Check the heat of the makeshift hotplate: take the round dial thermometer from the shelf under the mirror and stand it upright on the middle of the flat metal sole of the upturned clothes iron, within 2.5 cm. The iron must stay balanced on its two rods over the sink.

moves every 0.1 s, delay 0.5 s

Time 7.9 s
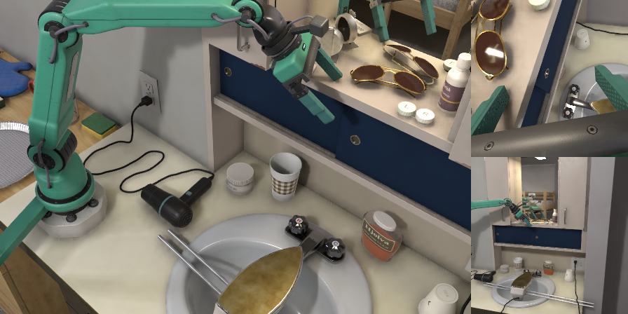C543 R541647440568572488475507404110

R501497508500499498500
R502498514501499496500
R503498519501498495500
R503498523501497494500
R503499525501497494500
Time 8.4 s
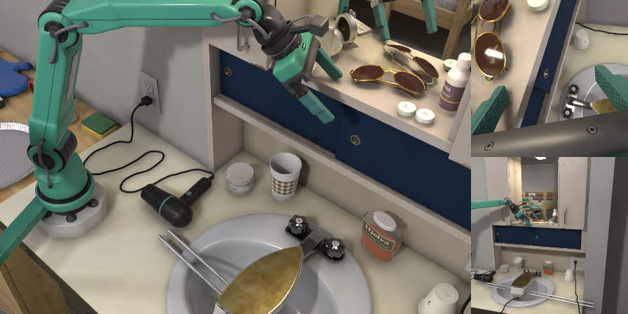C543 R541646439568572488474507404110

R503500525500496494500
R502500523500496495500
R502501518499496496500
R501501513
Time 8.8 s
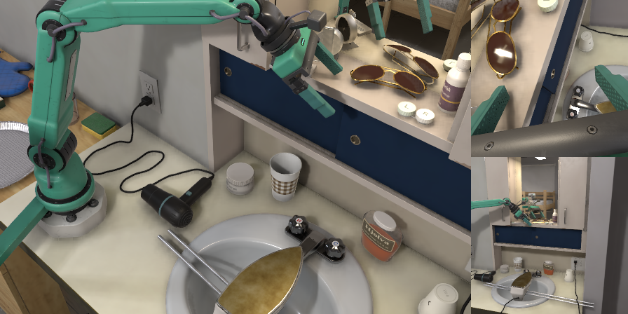C543 R542646443571570489476509403110

hold
R500500503
hold
hold
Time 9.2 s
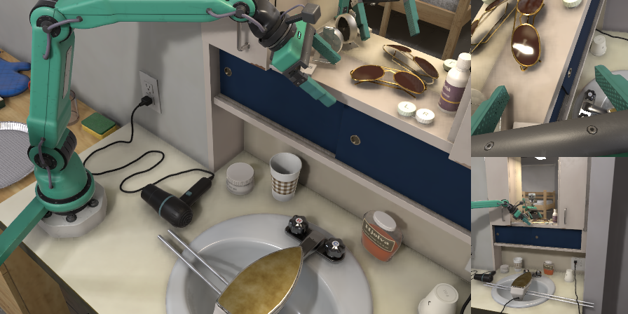C543 R543645451576565492481511402110

R501501502499499499500
R503501503497497498500
R503501504496496498500
R502501503
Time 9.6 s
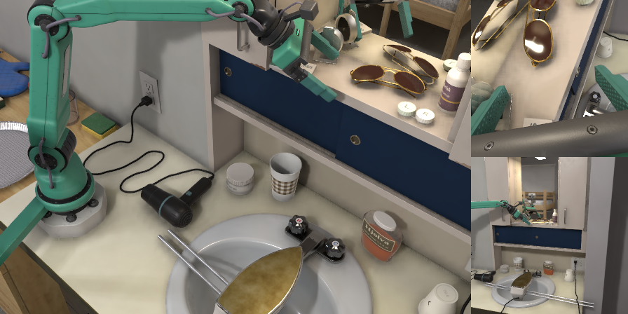C543 R543646454577563494483511402110

R501502502
R501503500
R500504500
R500504500
R500504500
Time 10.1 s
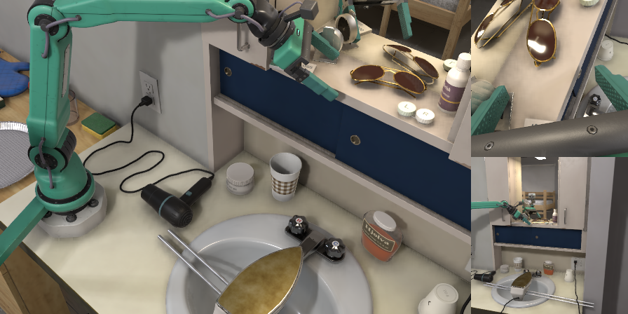C543 R544646455578562494486508401110

R500500500
hold
hold
hold
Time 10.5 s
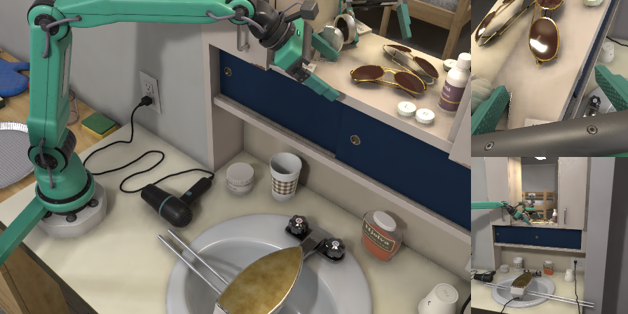C543 R544647456579561494487507401110

hold
hold
R500501499
R500502499
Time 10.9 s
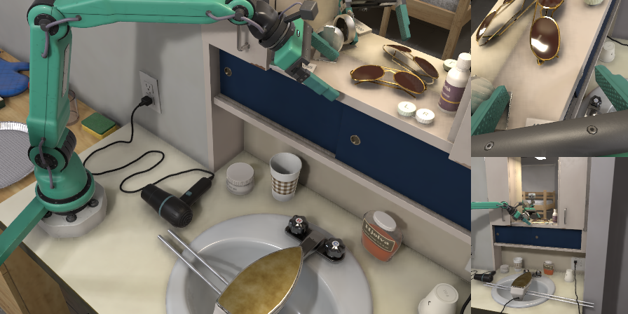C543 R544647456579561495487508401110

R500502498
R501502497
R502502494
R503502491499501501500
R504502487499502501500
R504502483499503500500
R504501480500503500500
R503501478500504500500
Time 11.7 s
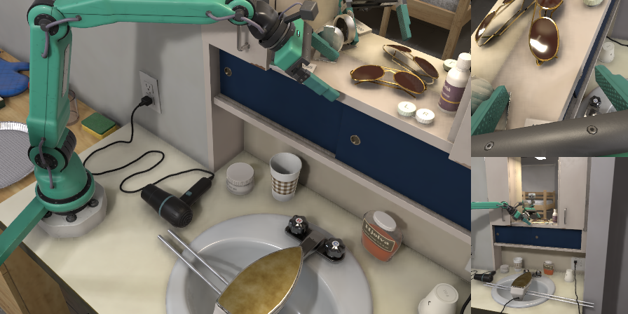C543 R544647456579561494487508401110

R501501478500504500500
R500501478499504500500
R498501478499503500500
R497501480499503501500
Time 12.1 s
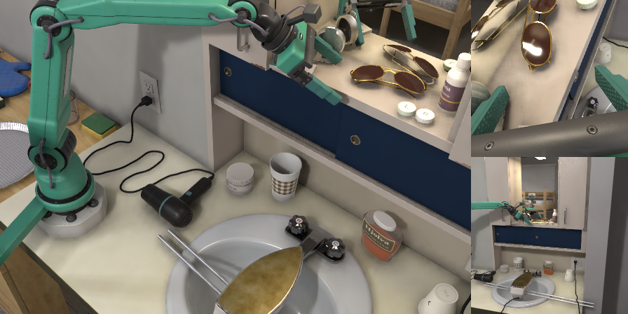C543 R545647452579561493485507401110

R497501484
R498501488500502501500
R499501492
hold
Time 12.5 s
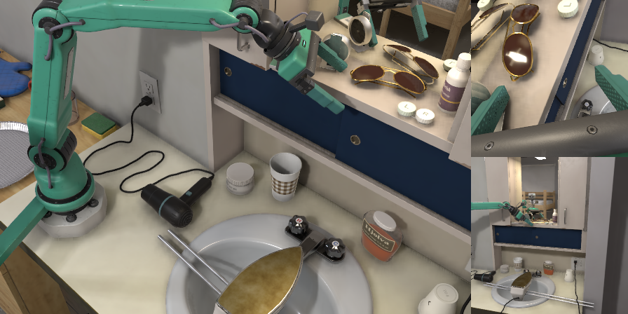C543 R546647446578561489481508402110

hold
R499501497499500500500
hold
hold
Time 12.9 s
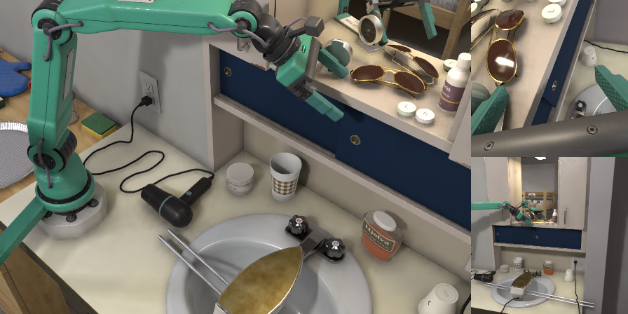C543 R545647441578561487478507403110

hold
R500498498
R500496498
R501494497500501501500
R503492497502502501463
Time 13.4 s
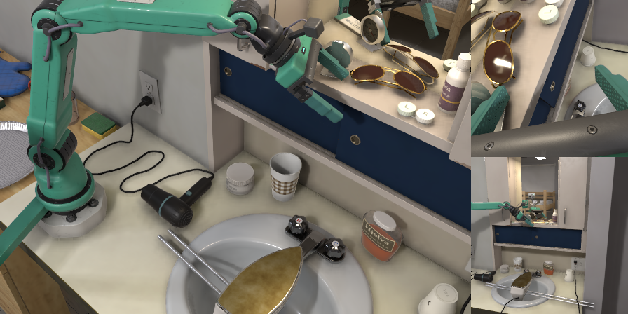C543 R545647440578561487477507403110

R506489497504503503500
R510485497506504504500
R515481499507505506500
R517480504507504507500
R518482511504500507500
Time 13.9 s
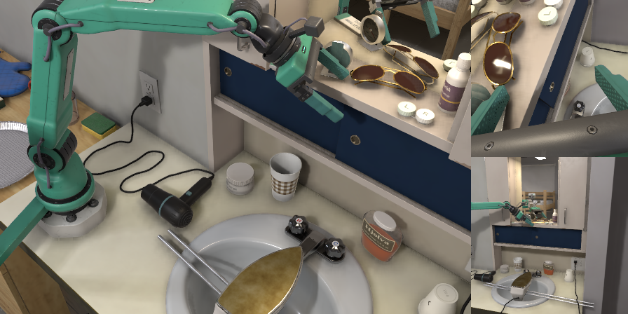C543 R545646440578562486477507403110

R516486518501496507500
R513490524497492506500
R510492528495489506500
R506495530493486506500
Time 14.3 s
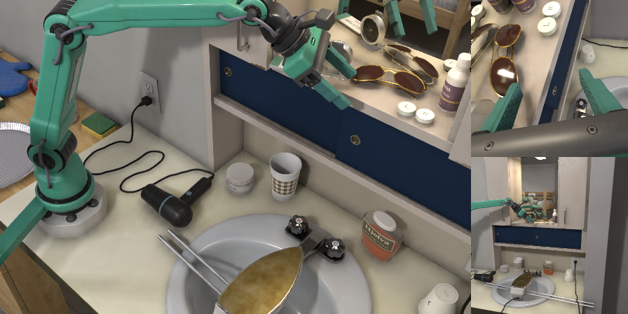C543 R548641439574566487472512405073

R503499529492485506500
R498503526491485505500
R494506521492486505500
R488510517493488505500
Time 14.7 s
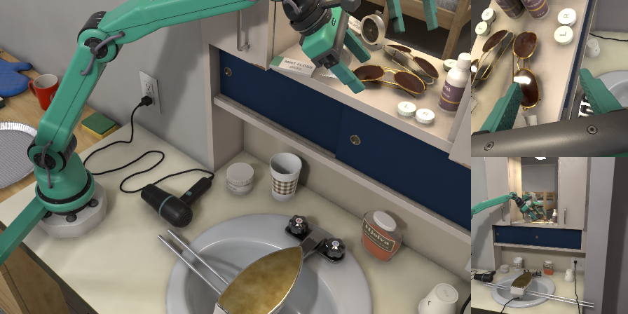C543 R554636444568572490474512404073

R483514513495491504500
R481515510498495504500
R481515507
R485512505501500503500
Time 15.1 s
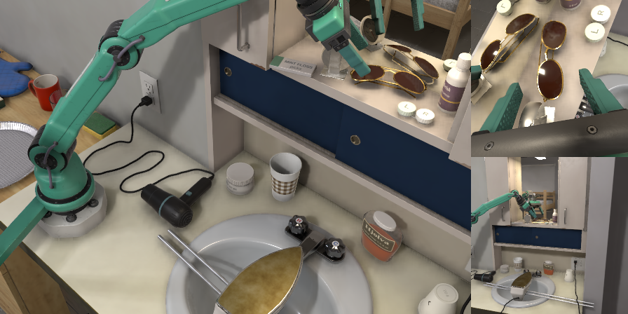C543 R555635453564577495490502401073

R489508503501501502500
R495504501501501501500
hold
hold
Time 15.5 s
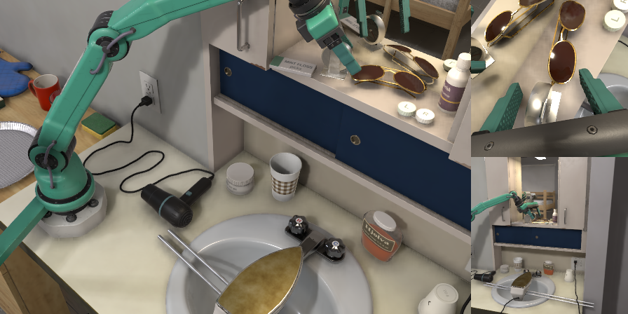C543 R550639458561580497502495400073

hold
R500500500500500500460
R500500500500500500460
R500500500500500500460
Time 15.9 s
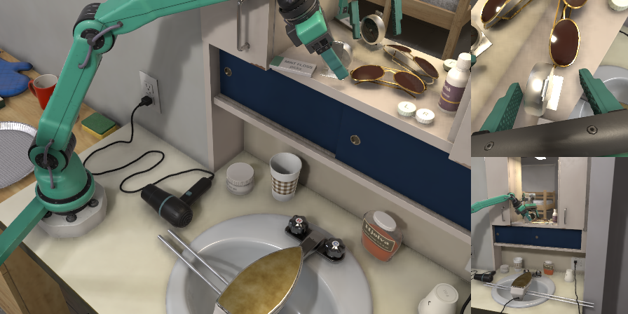C543 R546643460559581497501496400073

R500500500500500500460
R500500500500500500475
hold
hold
R500501500500500500492
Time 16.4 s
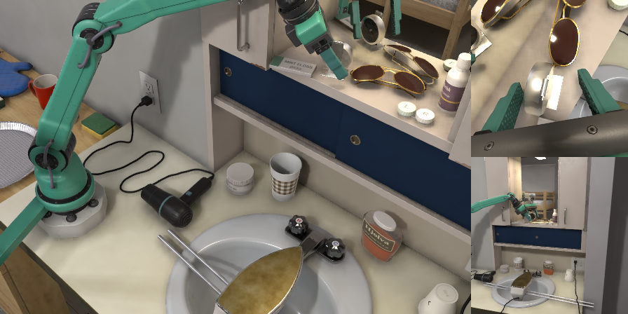C543 R546643460559581497501496400059

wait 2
R500497500
R500493500
R499484500500500499500
R498476499500500498500
R497469498
R496467497500501498500
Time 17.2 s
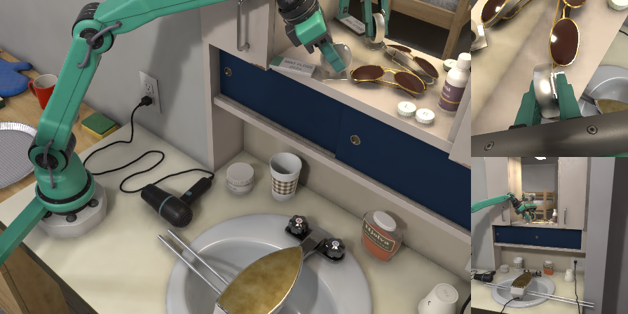C543 R546642460559581497501496400019

R495473497500501498500
R496481497
R498489498
hold
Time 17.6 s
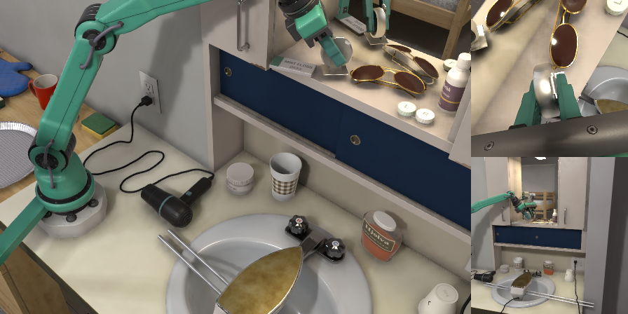C543 R546638460559580497501496400019

hold
hold
R498502496500501500500
R497503491500502499500
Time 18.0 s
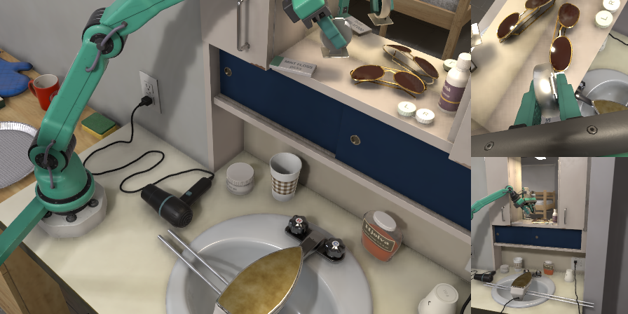C543 R544629459561579497500496400019

R493507482500504499500
R490510473500505499500
R485517463500507500500
R482524457500509500500
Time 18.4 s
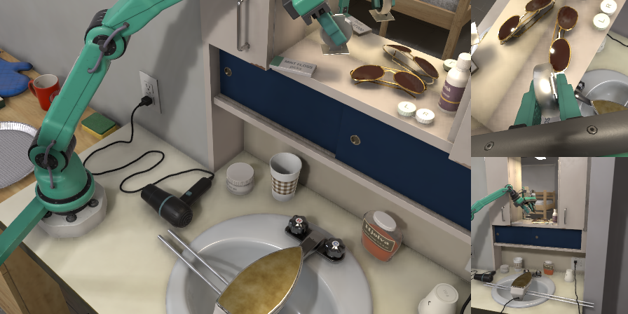C543 R544627458561579497500496400019

R481533455500509500500
R481541456500509500500
R482548459500509501500
R484552462501509501500
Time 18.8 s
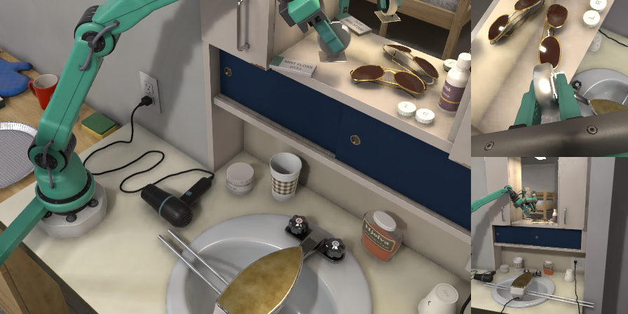C543 R542630453562579495496496400019

R485555465501508501500
R485556467501508501500
R485558468501508501500
R485558469501508501500
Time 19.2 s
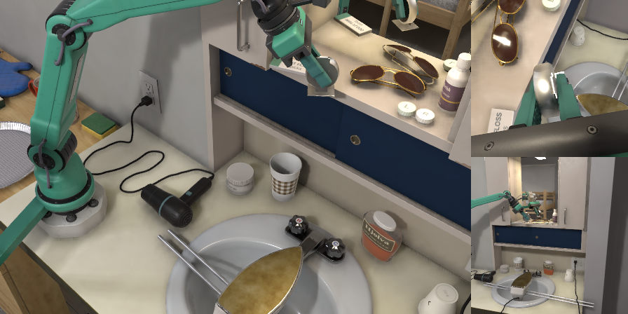C543 R536640439561578488486496401019

R485559471501508501500
R485558471501508501500
R484559471501508501500
R484559472501508501500
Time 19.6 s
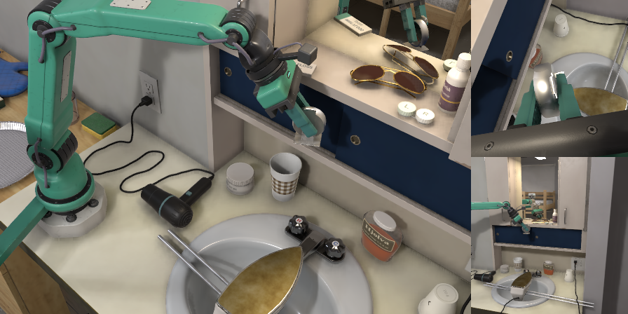C543 R531658427559579483476497403019

R483559472501508500500
R483558473501507500500
R483556474501507501500
R485553477501506501500
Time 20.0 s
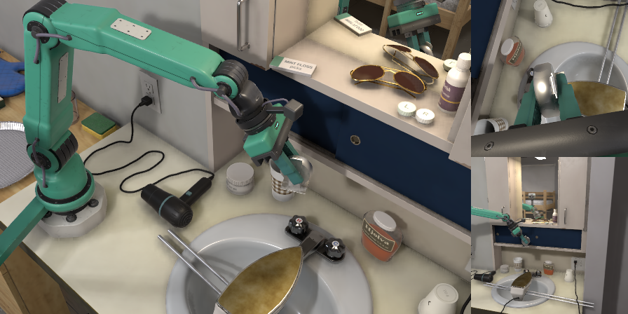C543 R526679417556580479467498406019

R487548482501505500500
R490543486500504500500
R493535491500503500500
R495528494
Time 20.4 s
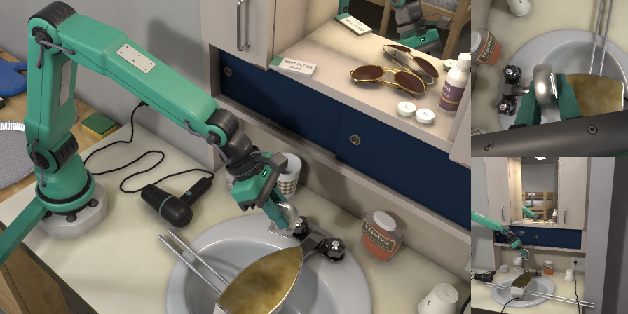C543 R520699407554580475459499409019

R497520496
R499513498
R500507499
R500503500
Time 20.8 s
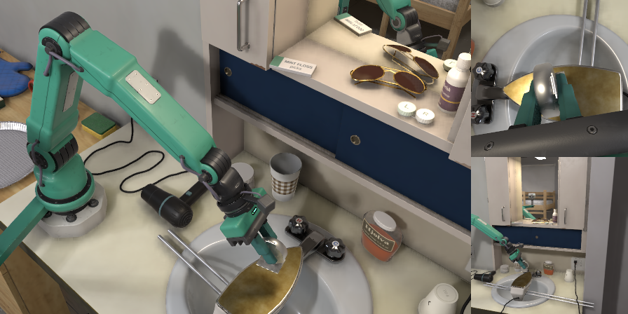C543 R515717401552581472453500412019

hold
hold
R500500500
R500502500
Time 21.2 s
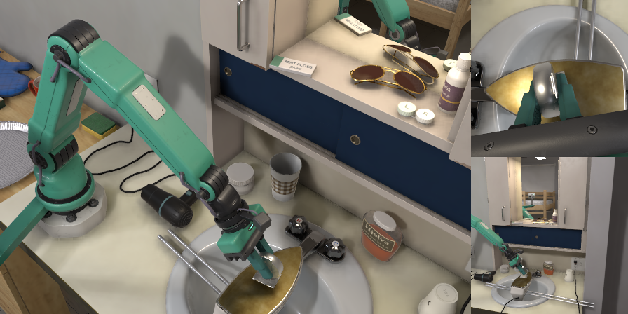C543 R514725399551581471452500413019

R500504500
R500506500
R500507500
R500508500
R500507500
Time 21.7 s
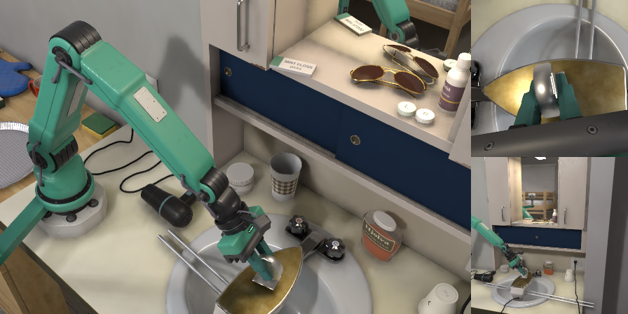C543 R514726399551581471452500413019

R500506500
R500504500
R500504500
R500500500
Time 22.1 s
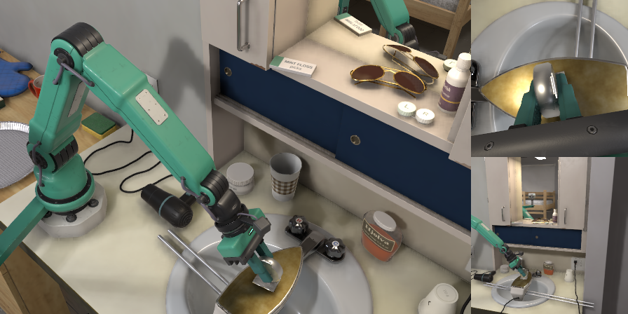C543 R514728399551581471452500413019

hold
hold
hold
hold
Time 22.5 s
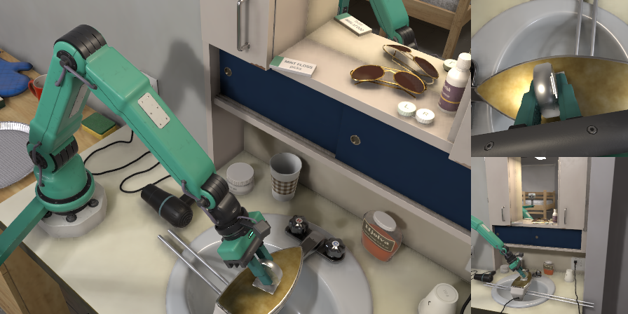C543 R514730399551581471452500413019

hold
R500500500500500500540
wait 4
R499499500
R498497501
R495492503
R492487505
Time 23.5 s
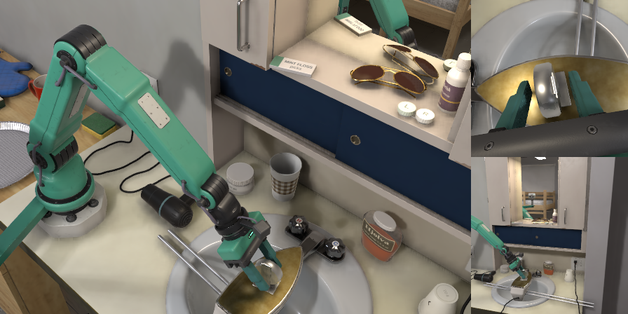C543 R514730399551581471452500413058

R488481507
R484476509
R481470510
R478466512
R478466512
